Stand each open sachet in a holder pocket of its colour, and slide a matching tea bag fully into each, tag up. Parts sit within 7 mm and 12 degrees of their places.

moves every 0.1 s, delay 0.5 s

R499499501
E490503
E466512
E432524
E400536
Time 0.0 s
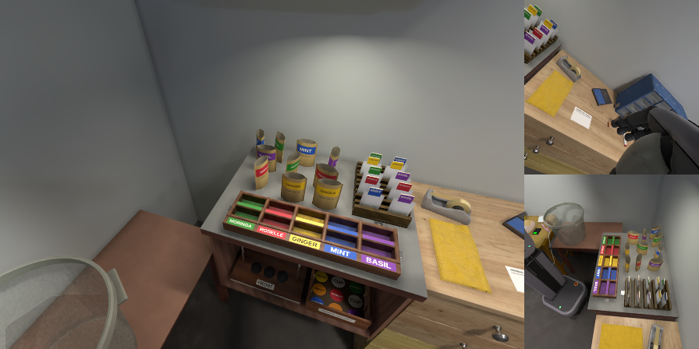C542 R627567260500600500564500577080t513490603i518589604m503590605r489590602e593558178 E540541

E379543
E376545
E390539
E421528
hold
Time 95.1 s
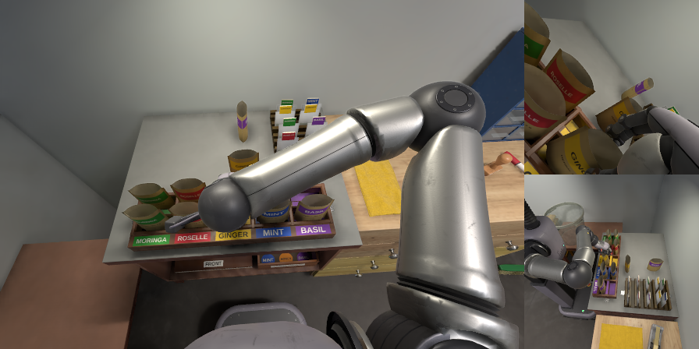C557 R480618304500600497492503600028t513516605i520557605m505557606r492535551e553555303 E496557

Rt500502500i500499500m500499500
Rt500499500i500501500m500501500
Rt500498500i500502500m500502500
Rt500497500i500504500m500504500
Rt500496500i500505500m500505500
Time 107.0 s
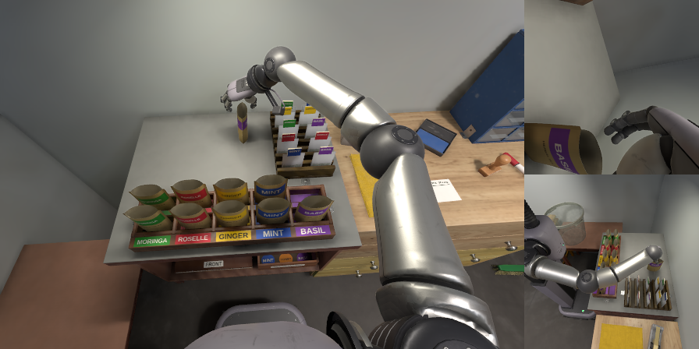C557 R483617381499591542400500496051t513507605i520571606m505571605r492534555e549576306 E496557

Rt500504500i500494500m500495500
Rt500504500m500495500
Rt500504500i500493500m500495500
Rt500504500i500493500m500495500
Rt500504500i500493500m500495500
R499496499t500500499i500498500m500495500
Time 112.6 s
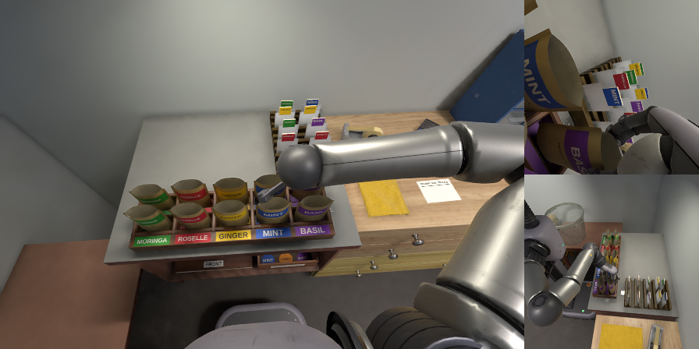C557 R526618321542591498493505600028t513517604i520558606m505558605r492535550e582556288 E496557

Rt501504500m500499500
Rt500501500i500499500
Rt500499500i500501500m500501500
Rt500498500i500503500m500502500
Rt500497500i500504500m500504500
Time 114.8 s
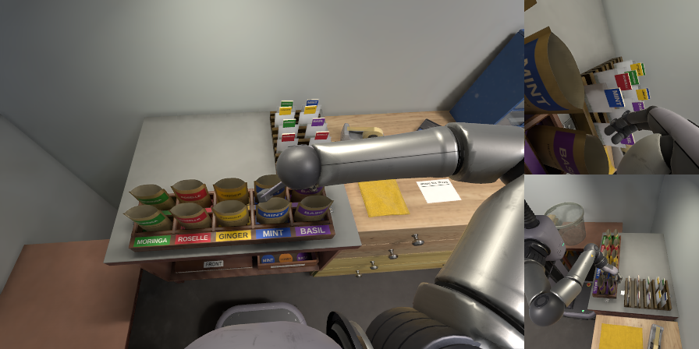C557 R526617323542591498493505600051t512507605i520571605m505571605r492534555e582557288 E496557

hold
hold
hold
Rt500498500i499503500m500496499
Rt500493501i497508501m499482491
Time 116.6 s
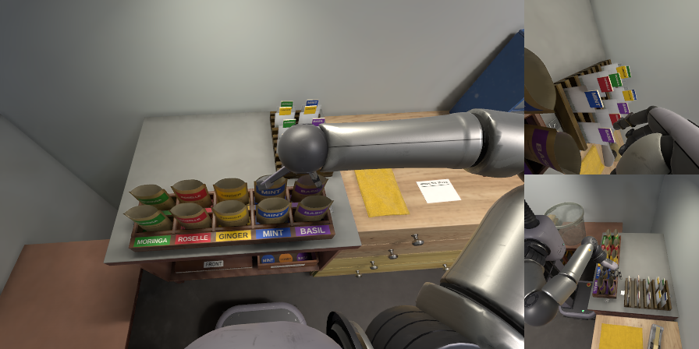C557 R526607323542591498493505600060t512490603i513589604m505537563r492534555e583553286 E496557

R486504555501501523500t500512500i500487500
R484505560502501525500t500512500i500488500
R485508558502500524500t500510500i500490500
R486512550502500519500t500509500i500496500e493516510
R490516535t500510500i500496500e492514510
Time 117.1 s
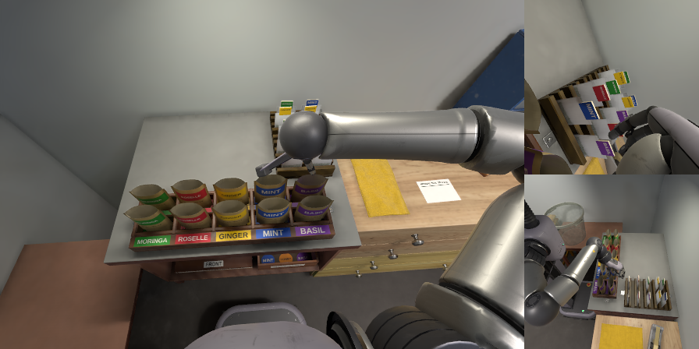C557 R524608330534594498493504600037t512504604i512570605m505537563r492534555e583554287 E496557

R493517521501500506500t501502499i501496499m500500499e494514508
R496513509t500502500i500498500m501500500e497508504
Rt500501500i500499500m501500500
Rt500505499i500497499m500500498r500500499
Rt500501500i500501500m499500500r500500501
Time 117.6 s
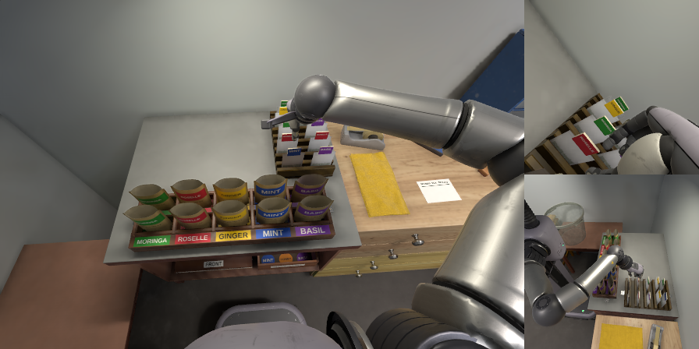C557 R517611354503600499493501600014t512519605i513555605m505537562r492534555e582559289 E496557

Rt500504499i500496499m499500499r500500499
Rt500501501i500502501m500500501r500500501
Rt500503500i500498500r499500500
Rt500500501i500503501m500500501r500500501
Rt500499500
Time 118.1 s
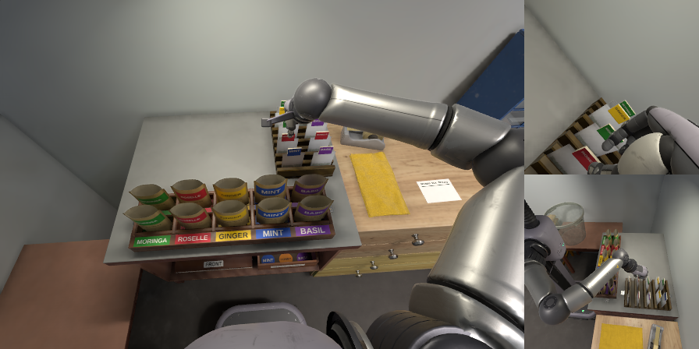C557 R516616358499600500493500600007t513524604i513552605m506537561r492534555e580563291 E496557

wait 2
R499509499t500505500i500495500
R499516499
R499516499t500505500i500494500
R498507500t500505500i501494500
Rt500504500i501494500
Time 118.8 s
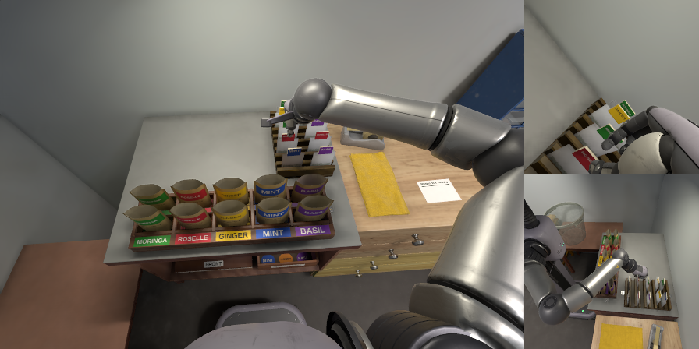C557 R516616357499600500493500600007t513525604i513554605m505537562r492534556e580563291 E496557

R499497499t500504500i501494499
R499486499t500505500i501494499
R499472499t500506500i501493498
R499452499t500507499i501494498
R498437499t500507499i500496499e499478496
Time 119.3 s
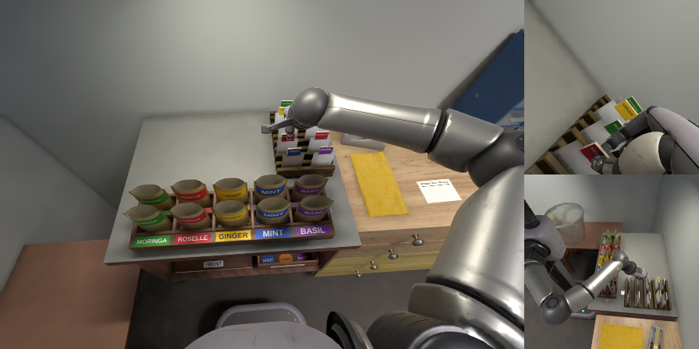C557 R515620358499600500493500600000t513531605i514547606m505537562r492534556e580564292 E496557

R494427495t500510497i501492497m500500499r500500499e497475496
R487429487499501501500t501512496i502490497m500500497r500500497e494475497
R471447471499501504500e491477499
R456469455499502506500t501511496m500500497e489482502
R445487445499502508500m500500497r500500498e486486505
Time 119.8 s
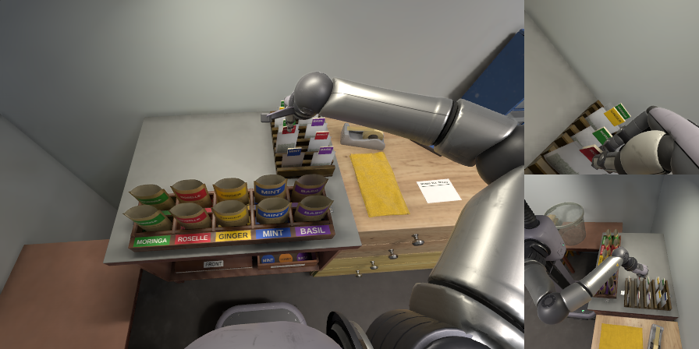C557 R515610358499600500493500600000t513532606i514544606m505537562r492534556e580561291 E496557

R442496441499503509500i500489496r500500498e481487508
R441500440498503510500m500500497r500500498e476489511
R441501440498504510500r500500498e470488513
R441501440498503510500m500500498r500500498e463487514
R442501441499503509500m500501498r500501498e457486514
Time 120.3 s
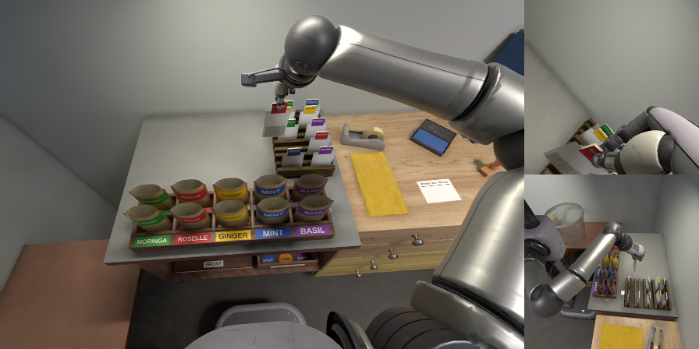C557 R505587347495600499494500600000t513534606i515545606m505537559r492534553e577551290 E496557

R445501444499503508500e453486512
R449501449499502507500e451487510
R459502459499502505500e457489506
R469503469e466492504
R483502482
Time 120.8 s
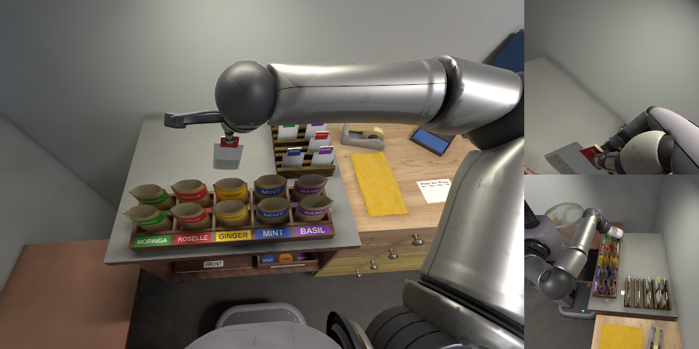C557 R480587322480598498499502600000t512534605i514545606m505537555r492534550e566545295 E496557

R492501492
R498500498
hold
hold
hold
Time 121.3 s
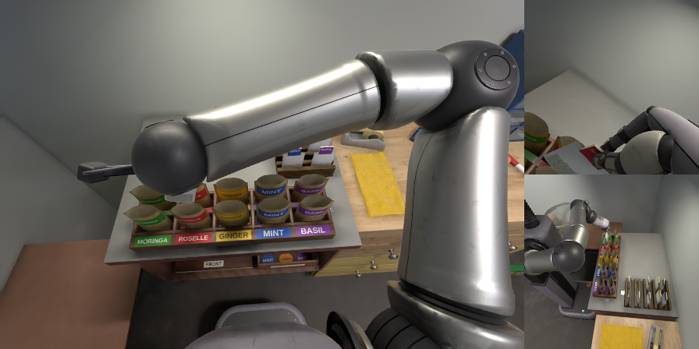C557 R461588304473596498502502600000t512534605i514545606m505538554r492535549e548540299 E496557

R499501499500499499500
R499504498501499497500
R501508498
R503512499
R506513500500500498500
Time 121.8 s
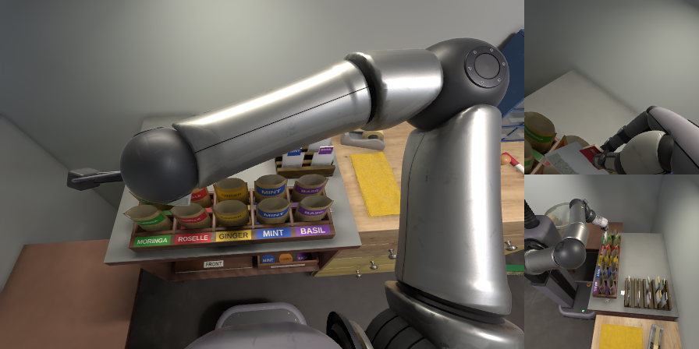C557 R460588303473596498502503600000t512534605i514545606m505538554r492535549e545539299 E496557

R507512500500500497500
R505511500500500495500
R500511499501500493500
R493516499501500490500
R487522500501500487500e467504503
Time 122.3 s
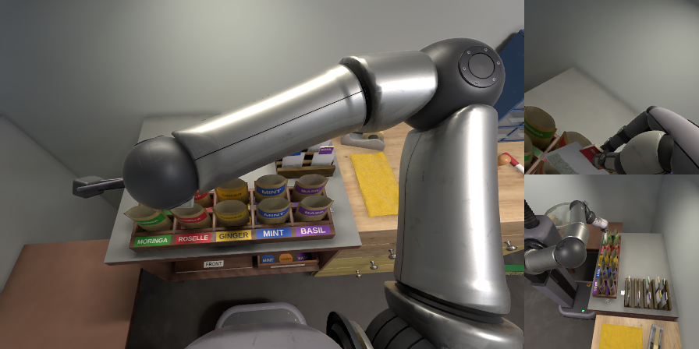C557 R461591302475597499501502600000t512534605i514545606m505538554r492535549e544540299 E496557

R484531501501500486500e460509504
R483538501501500486500e457512503
R486540501501500489500e463515503
R489538501501500492500
R494531500
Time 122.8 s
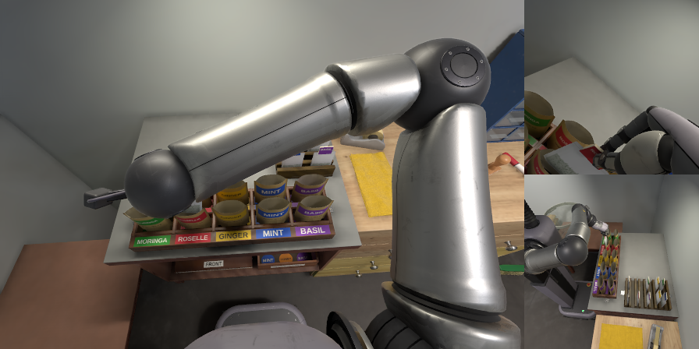C557 R462597303485599499501501600000t512534605i514545606m505538554r492535549e541540300 E496557

R497522500500500498500
hold
R500505499
hold
R500500499
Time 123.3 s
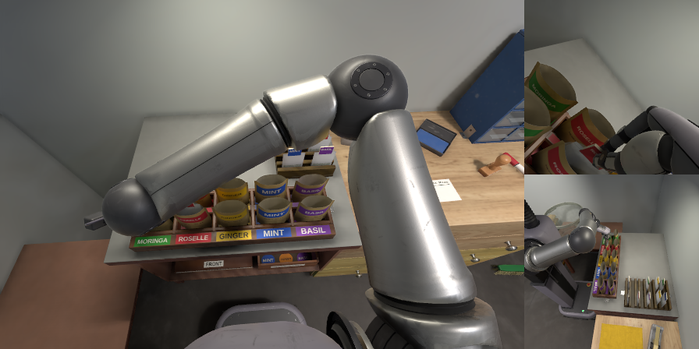C557 R457612303502600500501500600000t512534605i514545606m505538554r492535549e526545301 E496557

hold
hold
hold
R501499500
hold
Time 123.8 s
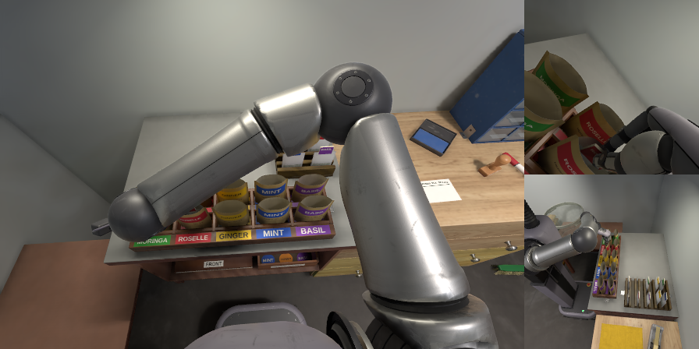C557 R456617303503600500501500600000t512534605i514545606m505538554r492535549e523547301 E496557

hold
hold
hold
Rt501509497i502491497m500500501
R500497500t501502499i501498499m500499504r500499503
R503489504t500494499i499506499m500500505r500499505
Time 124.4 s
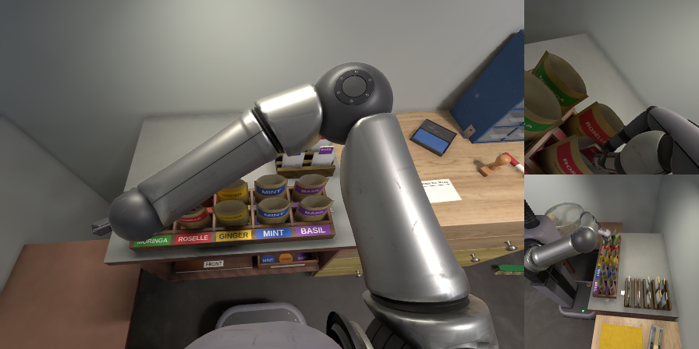C557 R456617303503600500501500600000t512534605i514545606m505538554r492535549e523547301 E496557

R507481510t500492499i499508499m500500505
R519480526t500491499i498509499m500500505r500500504e531493502
R531485542500499500500t500494500i499506500m500499503e546498504
R542492556t500498500m500499502e557503504
R547497562500498501500e558505500
R548499565500498501500e556507497
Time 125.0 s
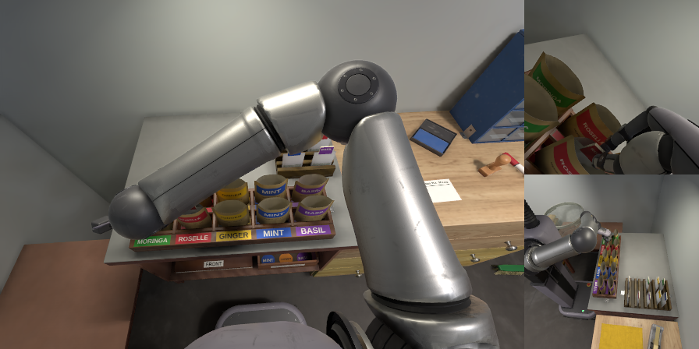C557 R457615304503600500501500600000t513532605i514547605m505537558r492534552e524546301 E496557

R548500565501497501500e551510495
R548500566e545512494
R549500566501497501500e539513493
R549499566e531513494
R549499566500497501500e525513495
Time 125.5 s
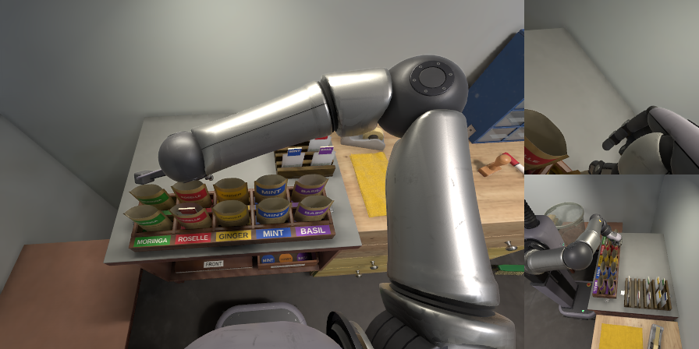C557 R472610324502600500500500600008t513525604i513554605m505537562r492534555e542545302 E496557

R548499565e517515498
R547500565500498500500
R544502561501498500500
R540505554
R529511539501499500500
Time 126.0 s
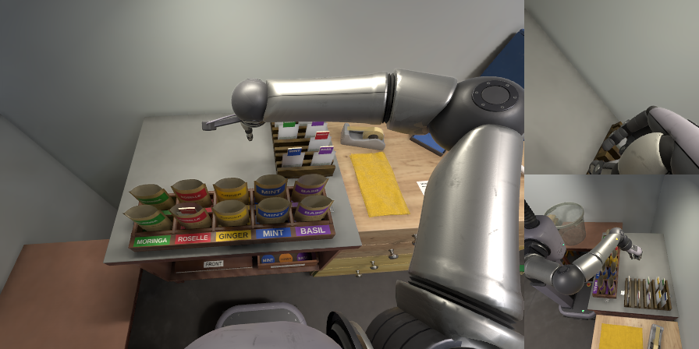C557 R492610353501600500496500600007t513525604i513554605m505536562r492534555e561550299 E496557

R518516525
R508513511
hold
hold
R499499499
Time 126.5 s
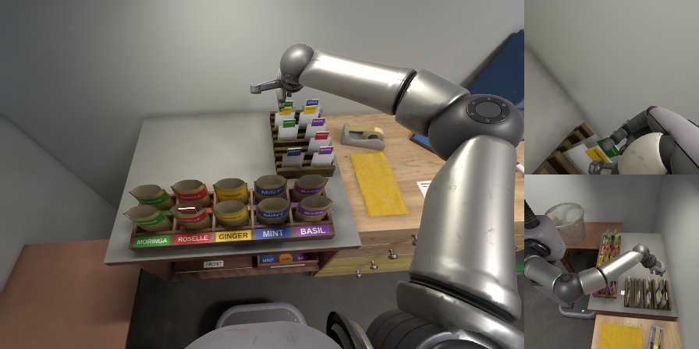C557 R512612379500600500493500600007t513525604i513554605m505536562r492534555e564556300 E496557

hold
hold
hold
hold
R498499498
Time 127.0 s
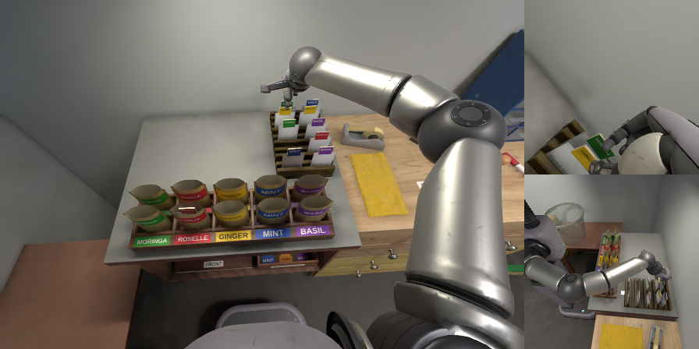C557 R516616384500600500493500600007t513525604i513554605m505536562r492534555e563560301 E496557

hold
R498498498
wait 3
R499508499t500505500i500497500
R499516499500501500500i500496500
R499516499t500505500
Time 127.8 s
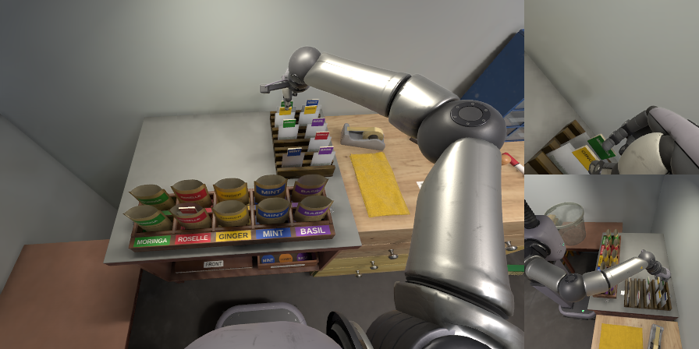C557 R515616383500600500493500600007t513525604i513554605m505536562r492534555e563560301 E496557

Rt500505500i501496500
Rt500504500i501496500
R498496499t500504500i501496500
R498486499t500505500i500496500e502498498
R499473499t500505500i500496500e502493498
R499455499500500501500t500506500i500495500e503486496
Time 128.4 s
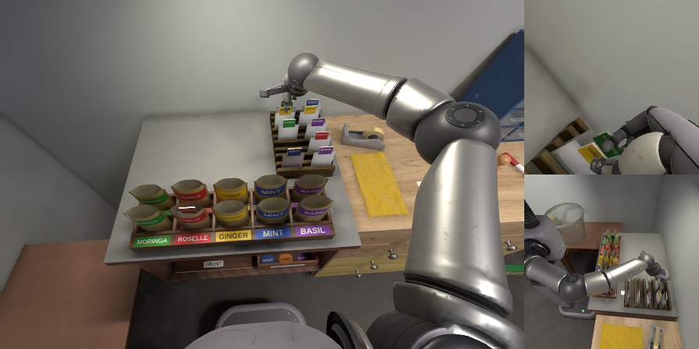C557 R515620383500600500494500600001t513529604i513551605m505536562r492534555e562561301 E496557

R499441498500501501500t500507499i501494499e501478495
R498429496500501503500i501493498e501474493
R495429489499502505500i501495498e503474491
R486444470499502507500t501512497i502491497m500500499
R476465450499502508500t501514496i502489496m500500497r500500497
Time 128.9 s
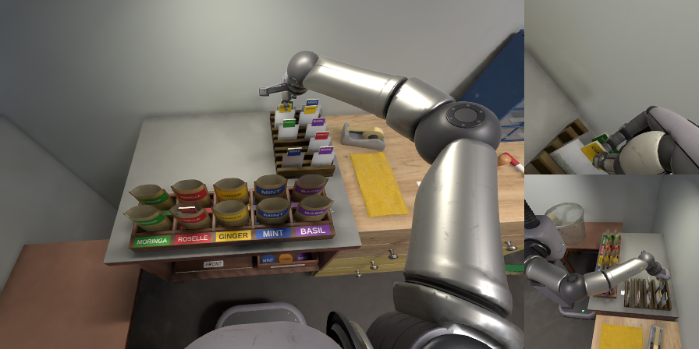C557 R515617383500600500494500600000t513534605i513547606m505536562r492534555e563560301 E496557

R468484434499502508500
R465494428499502508500m500500497e523489482
R464499426498503508500m500500497r500500498e519493485
R464501427498503509500i502488496r500500498e513494488
R464501427499503509500m500500497r500500498e508493491
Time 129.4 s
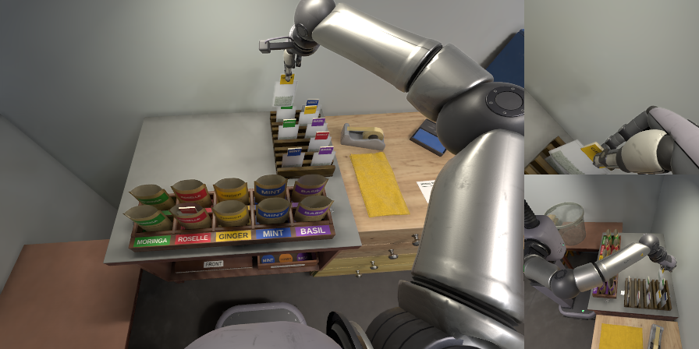C557 R513590380494600499496500600000t512535606i514547606m505537562r492534555e564550298 E496557

R464502427499502508500r500500498
R466502431499502506500m500500497
R468502438499501505500r499501498
R475503451m500500498
R481503464499500502500e490494503
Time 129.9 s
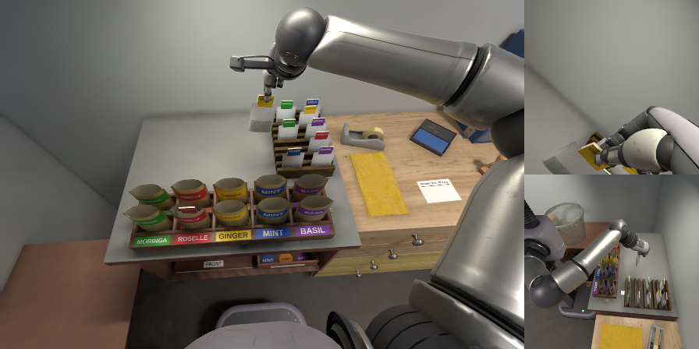C557 R499586351482598499499501600000t513536605i514548606m505537558r492534551e573545291 E496557

R489502479
hold
hold
hold
R499500500
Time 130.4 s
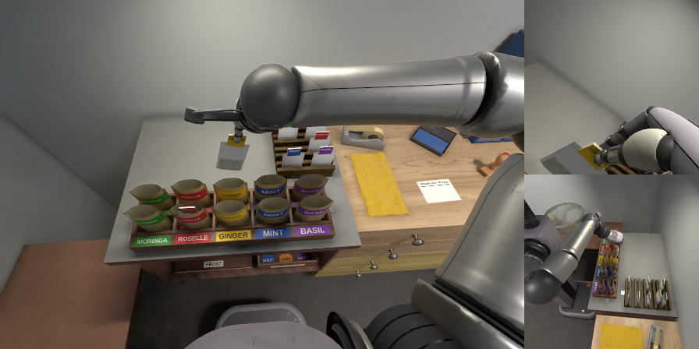C557 R485587324473596499502502600000t513536605i514548606m505538555r491535548e572540289 E496557

hold
hold
R499500500
R499500501
hold
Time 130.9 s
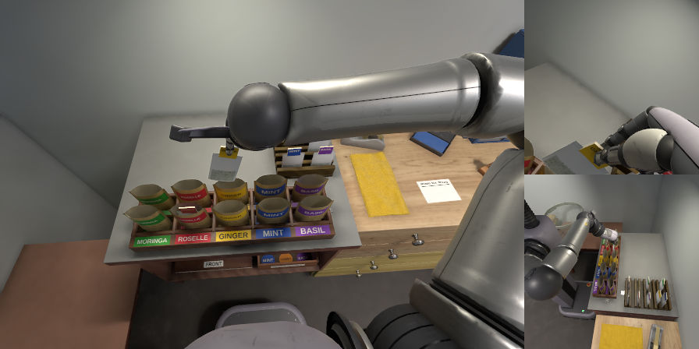C557 R483588319473596498502502600000t513536605i514548606m505538555r491535548e570539290 E496557

R499500500
hold
hold
R499501499501501500500
R499504499502502499500
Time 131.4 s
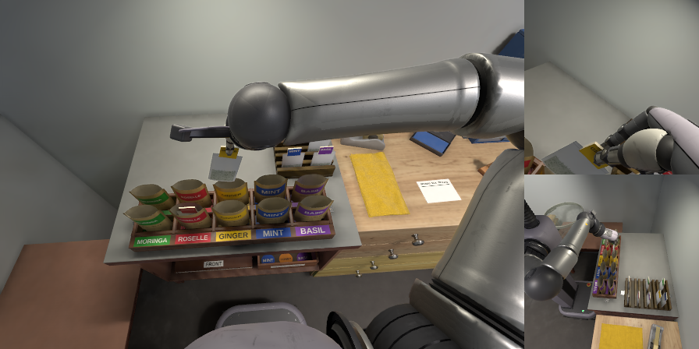C557 R483588319473596498502502600000t513536605i514548606m505538555r491535548e570539290 E496557

R501508499
R503512500
R506513500500501499500
R507512500500500498500
R504511500500500495500
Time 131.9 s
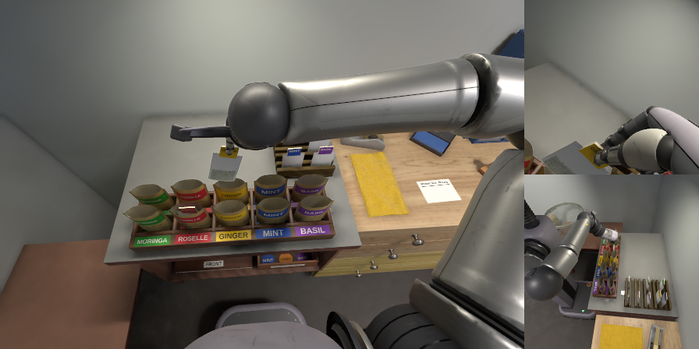C557 R483588319472596498502502600000t513536605i514548606m505538555r491535548e570539290 E496557

R499511500501500493500
R492516499501500490500
R488522498501500487500
R484531497501500486500e459500518
R484537497501500486500e456505519
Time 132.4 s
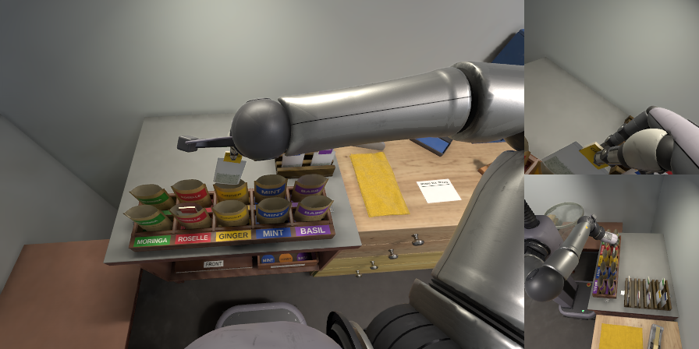C557 R485593319474597500504501600000t513536605i514548606m505538555r491535548e570540290 E496557

R486540497501500488500e460510518
R490538497501500491500
R494531498
R498522498
R499511499
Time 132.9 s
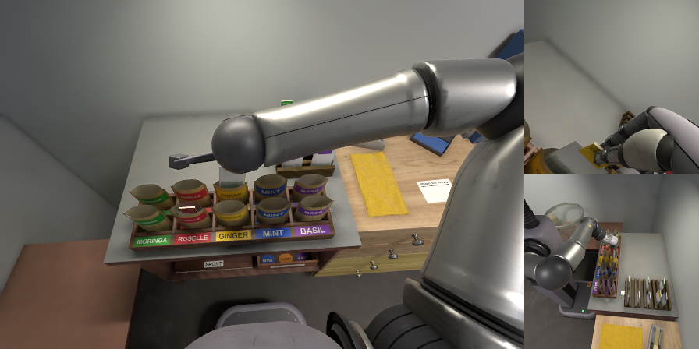C557 R483601319489599501504499600000t513536605i514548606m505538555r491535548e561539294 E496557

R500505499
hold
hold
hold
hold
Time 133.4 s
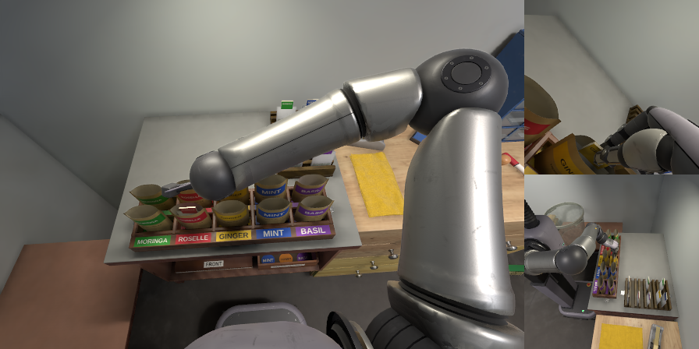C557 R479616318501600502504498600000t513536605i514548606m505538555r491535548e548543300 E496557

hold
hold
R500498499
hold
hold
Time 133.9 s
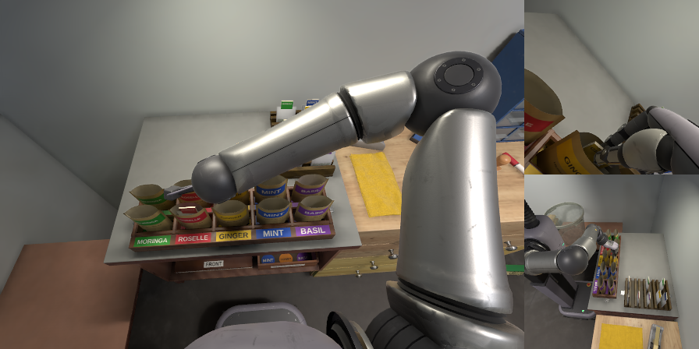C557 R479617318501600502504498600000t513536605i514548606m505538555r491535548e548544301 E496557

hold
hold
R500497500t500506498i500492498m500499501r500500502
R502489504t500496499i499500499m500499503r501499505
R508481510t500490499i499505499m500498505
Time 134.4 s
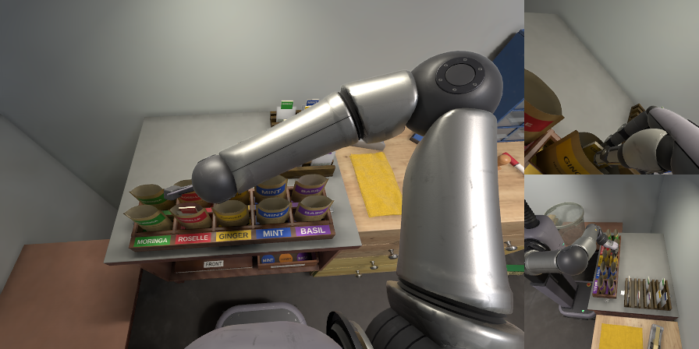C557 R479617318501600502504498600000t513536605i514548606m505538555r491535548e548543300 E496557

R520480525500499499500t500490498i499507498m500499506r500500505e527497492
R533485540500498498500t500491498i499508498m500500505r500500503e537502490
R543493554499497496500t500495500i500505500m500500502e541508490
R549497561499496495500t500498500m500501501r500499501e538510489
R550499563499495494500t500500501e533511490
R551500563500495494500e525512493
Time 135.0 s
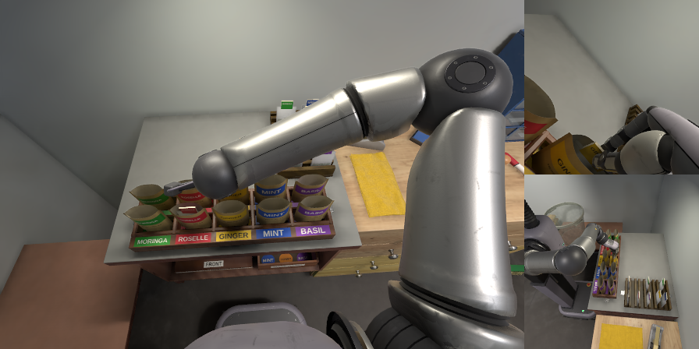C557 R480614319501600502504498600000t513532605i513547606m505536558r492534552e550542299 E496557

R550500563500495494500e520512495
R551500563500495494500
R551499563500495494500
R550499563501495495500
R547501559501495495500
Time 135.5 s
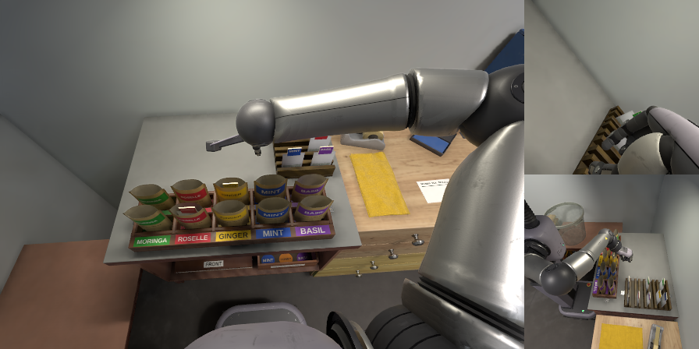C557 R498610341506600501499499600008t512524604i513554606m505537562r492534555e565544295 E496557

R542505553501496496500e494519510
R530511538e493519510
R519516524
R508513511
hold
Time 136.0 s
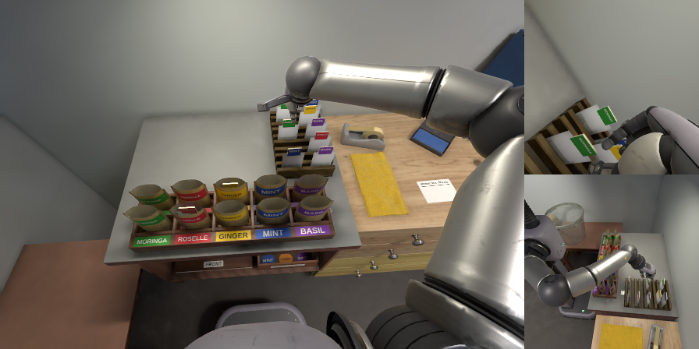C557 R520610368514599501492501600008t513525605i513554606m505537562r492534555e570549294 E496557

hold
hold
hold
hold
hold
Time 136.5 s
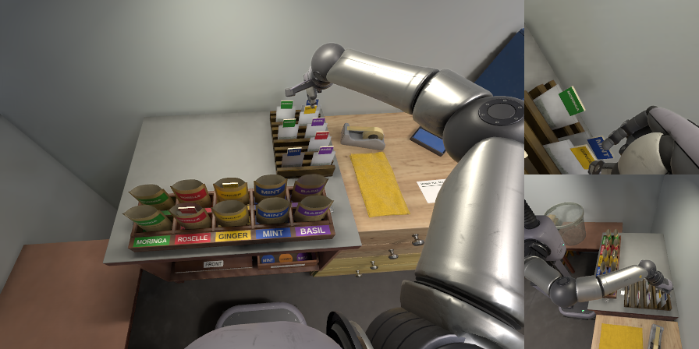C557 R533615384517599501488501599008t513525605i513554606m505537562r492534555e568556298 E496557

R498499498
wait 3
R500508499500501500500t500505500i500495500
R500515499t500506500i500494500
R500515499t500506500i500493500
Rt500506500i501493500
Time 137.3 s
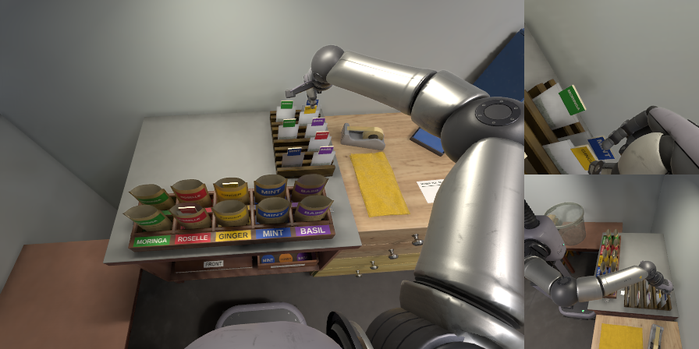C557 R533616385517599502488500599008t513525605i513554606m505537562r492534555e568556298 E496557

Rt500506500i501493500
R498496499t500506500i501494499
R499487499t500507499i501493498
R499474499t500508499
R499457499t500507498
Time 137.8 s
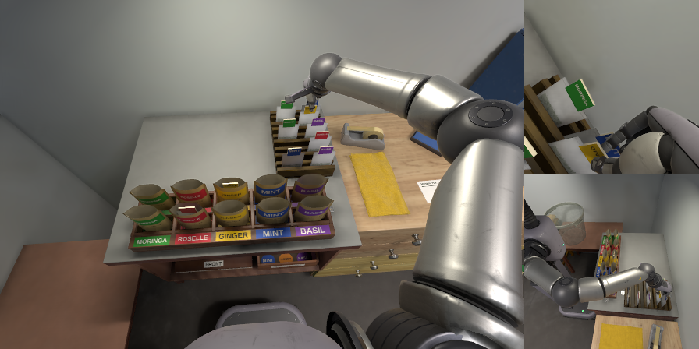C557 R534620385517599501489500599000t513530605i513548606m505537562r492534555e567557298 E496557

R499443499t501511496i502489496m500500498r500501498e501481494
R498431498500501500500t501512496i502487495m500500497r500500497e499477493
R496429493e499476492
R485443475500501502500m500500497r500500498
R473462456499502503500i502487496r500500498
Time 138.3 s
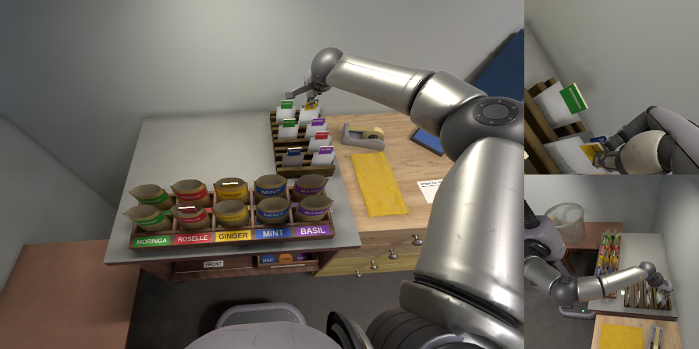C557 R534615385517599502489500599000t512534606i514546606m505537562r492534555e567556298 E496557

R464481441499503505500m500500497r500500498
R460491435499503506500r500500498e516485481
R459498433499503507500m500500497r500500498e514489484
R458500433498504508500r500501498e511491486
R458501433498504508500e506490489
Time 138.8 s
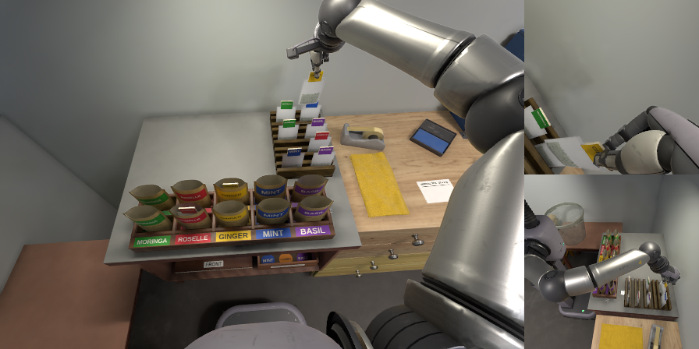C557 R531590380516599502490500600000t512535605i513546606m505537559r492534552e568547294 E496557

R458501433498504508500e501489491
R458501432498504508500r500501499e497487493
R458500433499504508500e492486496
R459501433499503507500
R460501434499503506500
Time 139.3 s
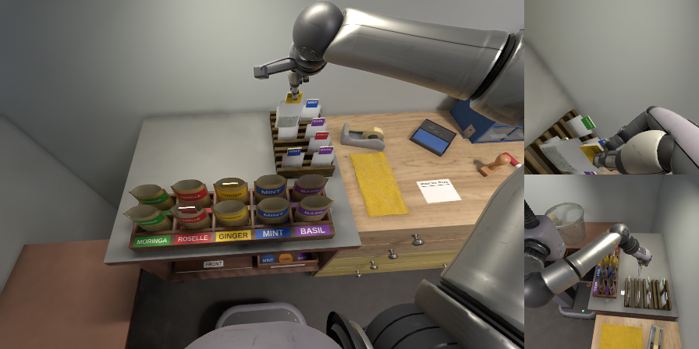C557 R514586354506600500495500600000t512534606i514545606m505537555r492534549e574540287 E496557

R462501438499502506500m500501499
R466501445499502505500e474482501
R473502456e476486502
R480503468e480490502
R488502482
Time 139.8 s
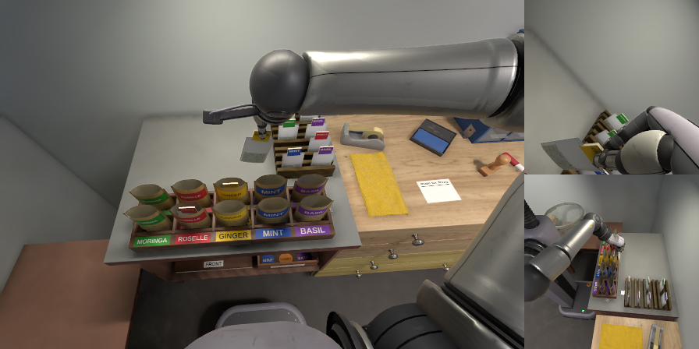C557 R496586325495600499500501600000t513534606i514545606m505537555r492536548e573534284 E496557

R494501492
R498500498499500500500
hold
hold
hold
